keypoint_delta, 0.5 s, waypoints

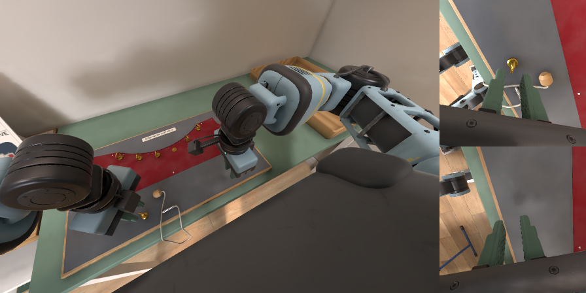R 33 369 192, 1 100 -1, -46 1 89, 21. L -201 371 86, 0 100 1, 15 -1 99, 21. Base. Camera 447, 0 80 60, 100 0 0

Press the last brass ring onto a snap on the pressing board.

R500500500 L499514501500500498500499498 B500500500
